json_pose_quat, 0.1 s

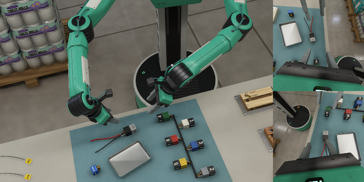R 733 -370 127, -27 44 -86, 86 51 -1, 54. L 702 -211 128, -3 -57 -82, -100 4 0, 54. Camera 1548 -243 1308, -62 -1 -79, 9 99 -9
{"right": {"position": [0.733, -0.370, 0.127], "rotation": [0.236, -0.476, -0.838, -0.126], "gripper": 0.054}, "left": {"position": [0.702, -0.211, 0.128], "rotation": [0.217, 0.660, -0.689, 0.205], "gripper": 0.054}}

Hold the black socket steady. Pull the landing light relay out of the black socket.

{"right": {"position": [0.746, -0.360, 0.111], "rotation": [0.250, -0.515, -0.806, -0.153]}, "left": {"position": [0.712, -0.234, 0.116], "rotation": [0.218, 0.704, -0.630, 0.245]}}
